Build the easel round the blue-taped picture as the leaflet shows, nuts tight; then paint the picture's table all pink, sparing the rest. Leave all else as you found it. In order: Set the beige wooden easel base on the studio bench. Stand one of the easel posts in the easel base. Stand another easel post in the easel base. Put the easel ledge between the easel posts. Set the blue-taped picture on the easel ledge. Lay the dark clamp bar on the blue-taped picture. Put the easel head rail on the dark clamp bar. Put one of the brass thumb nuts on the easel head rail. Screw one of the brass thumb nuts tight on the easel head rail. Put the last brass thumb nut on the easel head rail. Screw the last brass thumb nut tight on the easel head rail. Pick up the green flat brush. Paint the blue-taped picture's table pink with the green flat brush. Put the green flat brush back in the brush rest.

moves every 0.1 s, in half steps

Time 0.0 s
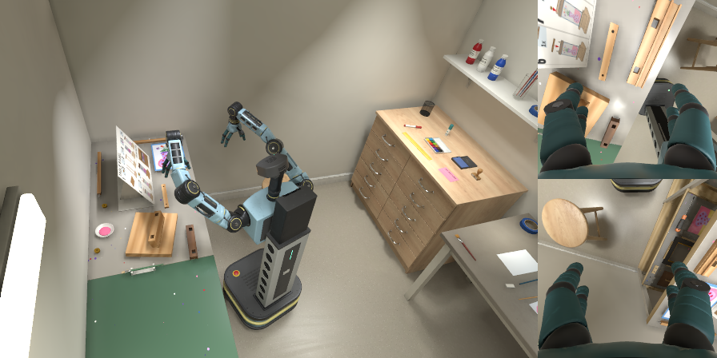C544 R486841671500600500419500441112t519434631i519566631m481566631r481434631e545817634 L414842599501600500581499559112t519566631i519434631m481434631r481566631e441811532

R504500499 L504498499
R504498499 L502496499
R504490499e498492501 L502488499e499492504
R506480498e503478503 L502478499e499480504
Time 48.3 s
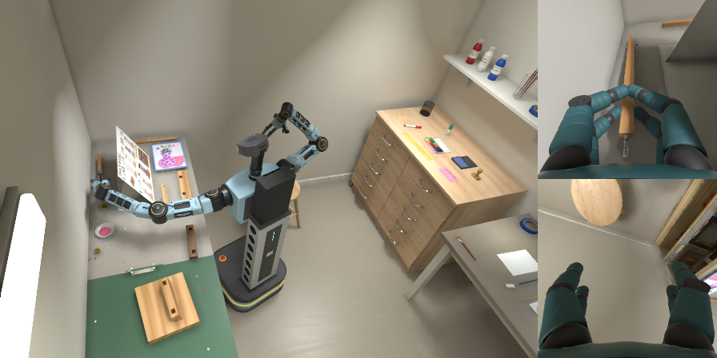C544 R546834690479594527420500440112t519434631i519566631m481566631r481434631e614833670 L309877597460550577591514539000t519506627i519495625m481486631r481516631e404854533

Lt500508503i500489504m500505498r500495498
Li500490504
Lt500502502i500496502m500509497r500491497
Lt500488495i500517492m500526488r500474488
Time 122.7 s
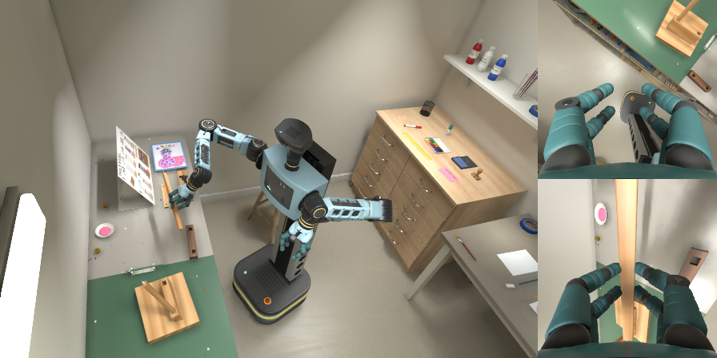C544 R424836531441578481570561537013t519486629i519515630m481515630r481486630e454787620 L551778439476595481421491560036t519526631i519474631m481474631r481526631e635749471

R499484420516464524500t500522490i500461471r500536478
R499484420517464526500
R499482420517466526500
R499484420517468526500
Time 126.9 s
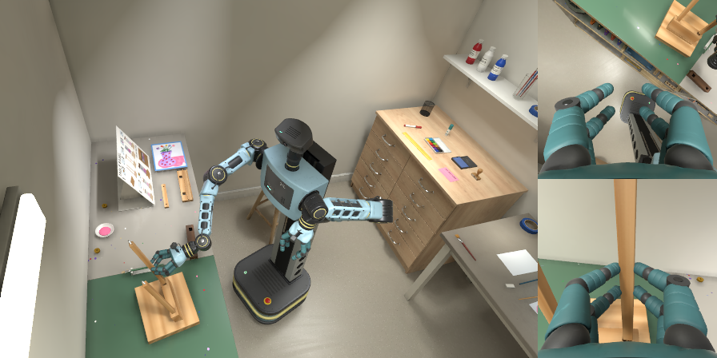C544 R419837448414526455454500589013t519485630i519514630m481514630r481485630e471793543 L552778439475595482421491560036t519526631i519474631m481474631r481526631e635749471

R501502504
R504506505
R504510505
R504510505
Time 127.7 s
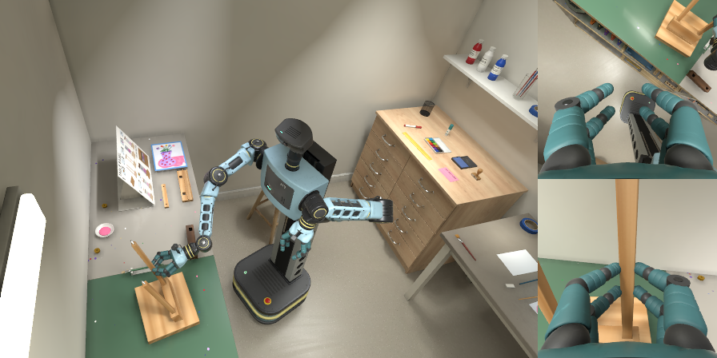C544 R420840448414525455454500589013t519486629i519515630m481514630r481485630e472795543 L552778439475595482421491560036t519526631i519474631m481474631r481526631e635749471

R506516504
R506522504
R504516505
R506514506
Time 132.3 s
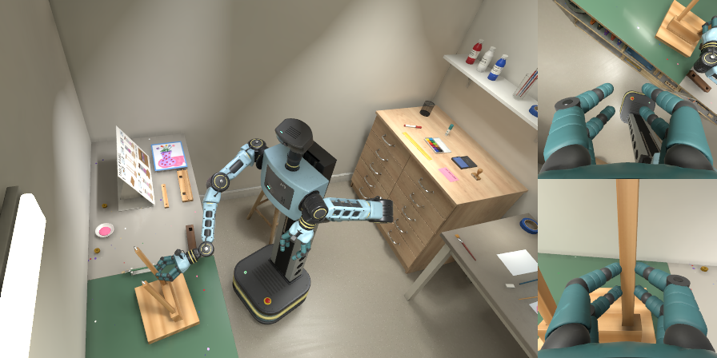C544 R422851449414525456455501589013t519486629i519515631m481515631r481486630e474802541 L552778439475595482421491560036t519526631i519474631m481474631r481526631e635749471

R504518507
R504516507
hold
hold
R499498503500500500500
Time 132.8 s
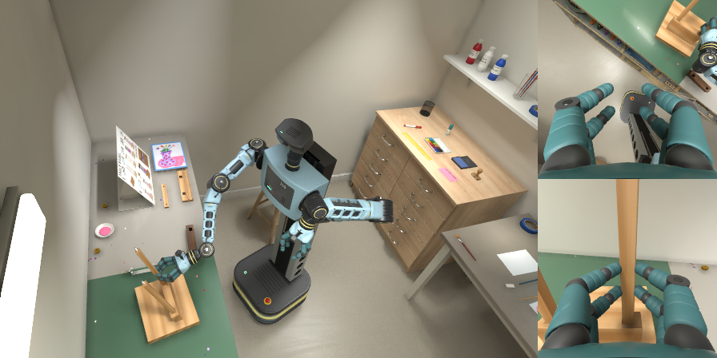C544 R422852449414525456455501589013t519486629i519515631m481515631r481486630e475803541 L552778439475595482421491560036t519526631i519474631m481474631r481526631e635749471

hold
hold
hold
hold
R501498504
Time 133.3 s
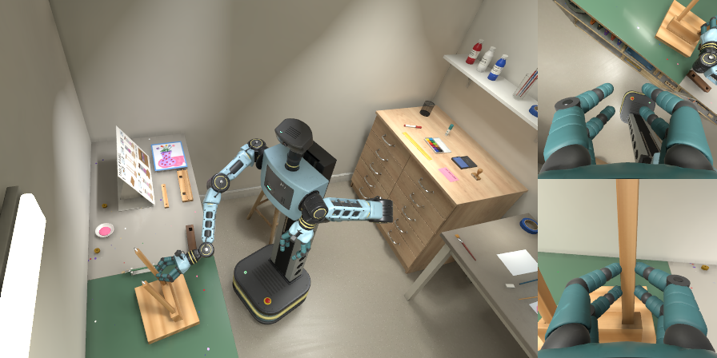C544 R422852449414525456455501589013t519486629i519516631m481515631r481486630e475803541 L552778439475595482421491561036t519526631i519474631m481474631r481526631e635749471

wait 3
Rt500515494i500474487m500474487r500524488
Rt500503499i500495498m500495498r500504498
Rt500498500i500502500m500502500r500498500
Rt500496500i500504500m500504500r500496500
Rt500492501i500508500m500508500r500492501
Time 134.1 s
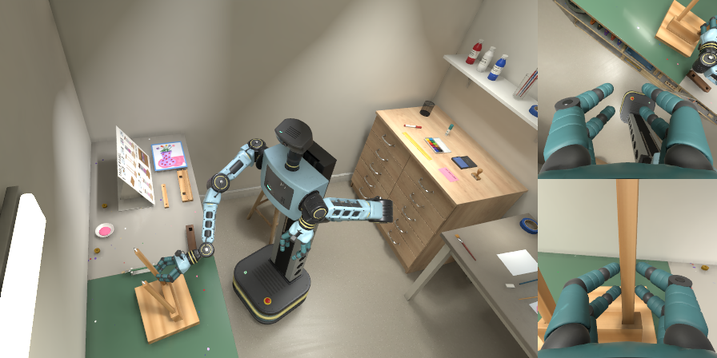C544 R422852449414525456455501589020t519483629i519519631m481519631r481483630e475803541 L552778439475595482421491560036t519526631i519474631m481474631r481526631e635749471

Rt500490501i500509500m500509500r500490501
Rt500493501i500506500m500506500r500492501
hold
hold
hold
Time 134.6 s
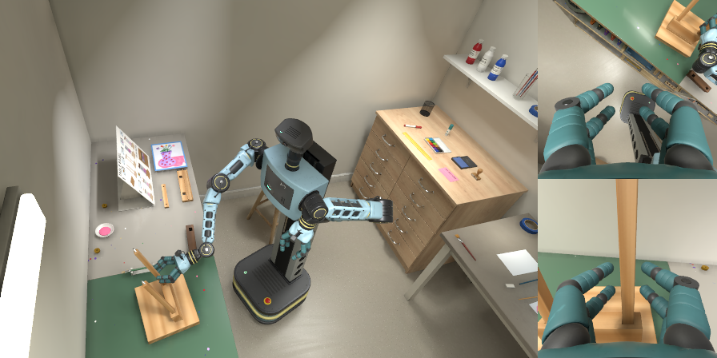C544 R422852449414525456455501589035t519475630i519526631m481526631r481474631e475803541 L552778439475595482421491561036t519526631i519474631m481474631r481526631e635749471

R509498508
R529498518t500499501
R549496528
R560488535
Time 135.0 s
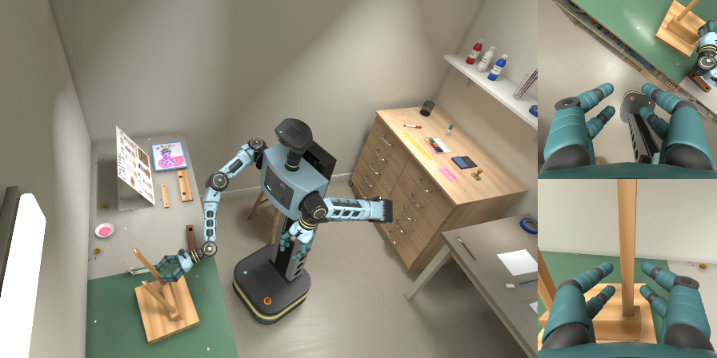C544 R426852451414525456455501589036t519474631i519526631m481526631r481474631e473801543 L552778439475595482421491560036t519526631i519474631m481474631r481526631e635749471

R553486533
R532488521
R514494510
hold
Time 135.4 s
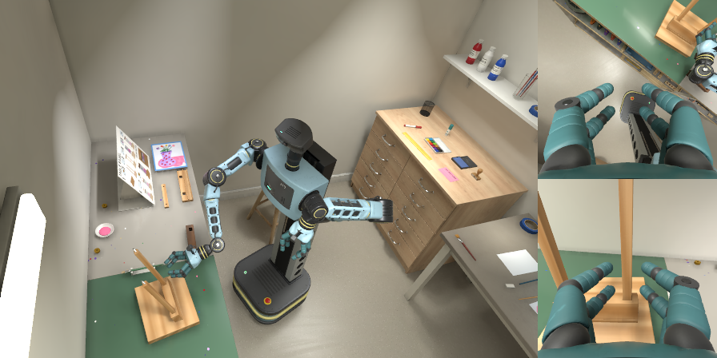C544 R433850455414525456455501589036t519474631i519526631m481526631r481474631e470797545 L552778439475595482421491561036t519526631i519474631m481474631r481526631e635749471

hold
hold
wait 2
R501500502
hold
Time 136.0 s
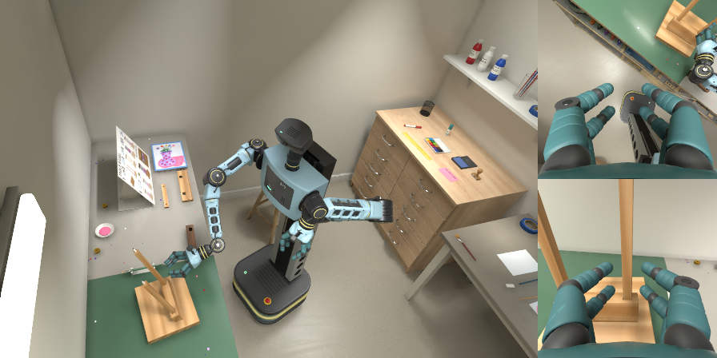C544 R433850455414525456455501589036t519474631i519526631m481526631r481474631e470797544 L552778439475595482421491560036t519526631i519474631m481474631r481526631e635749471

hold
hold
R501502529488504489500t500491500i500509500m500509500r500491500
R498506558475508476500t500479500i500521500m500521500r500479500
R493510588461514464500
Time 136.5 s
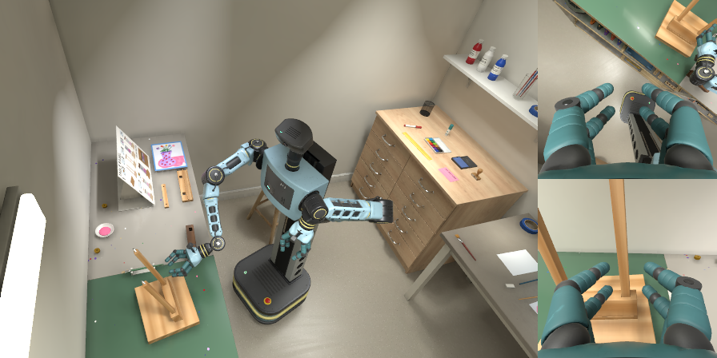C544 R433851459414527456457509590051t519465632i519533631m481533631r481467631e467797548 L552778439475595482421491561036t519526631i519474631m481474631r481526631e635749471

R490512604454520456500
R489512609449526453500
R490512606448528452500
R491514602447530452500
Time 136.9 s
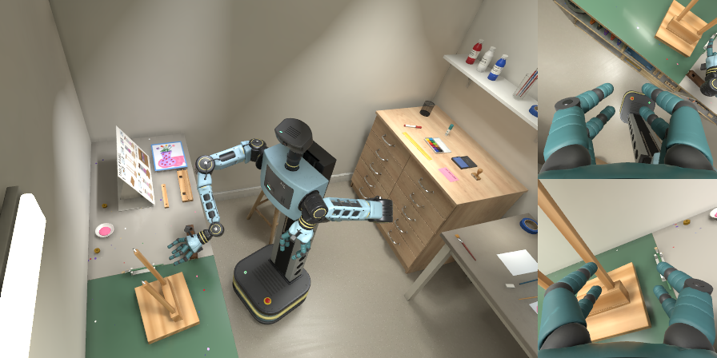C544 R432854477417537458476545586077t519453631i519546631m481546631r481454631e456796564 L552778439475595482421491561036t519526631i519474631m481474631r481526631e635749471

R492514599448532452500
R492512597448534452500e473512597
R491512595451536453500
R490512592451538453500
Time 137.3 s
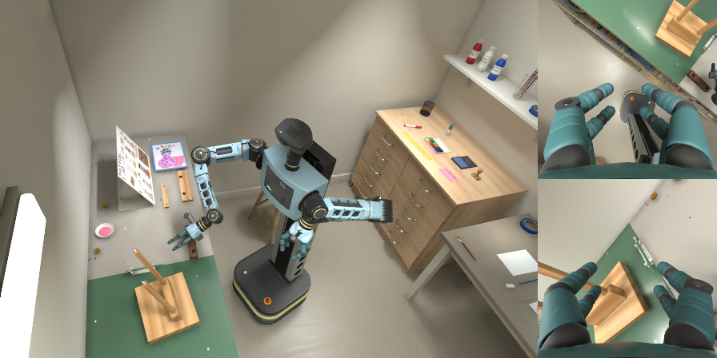C544 R431856494422548460509572568078t519453631i519547631m481546631r481453631e450799582 L552778439475595482421491561036t519526631i519474631m481474631r481526631e635749471

R491512589451540453500
R493512588454542454500
R492512587454544456500
R492510585456546455500
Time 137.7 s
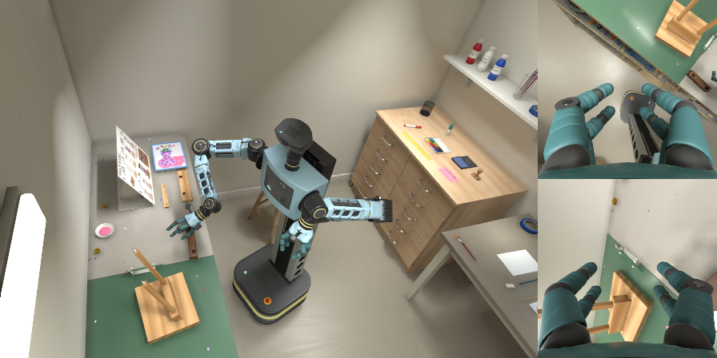C544 R429859509428558463545581539078t519453631i519547631m481546631r481453631e450801599 L552778439475595482421491561036t519526631i519474631m481474631r481526631e635749471

R491512583456548455500
R491510583459548457500
R492510580461550458500
R492510580462550460500
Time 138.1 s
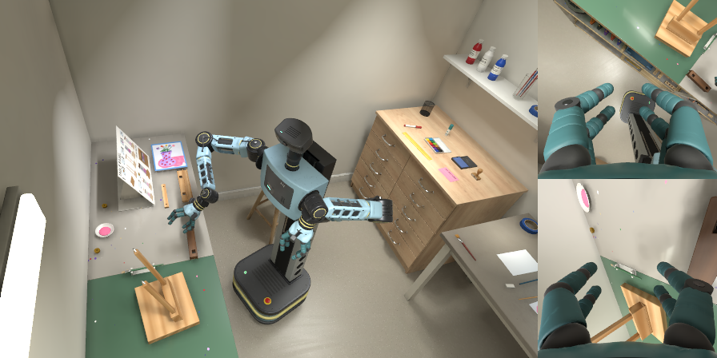C544 R428861524434568467572570500078t519453631i519547631m481546631r481453631e453802615 L552778439475595482421491561036t519526631i519474631m481474631r481526631e635749471

R492512580464552459500
R492512578464554459500
R494510578466556461500
R493510576467558462500
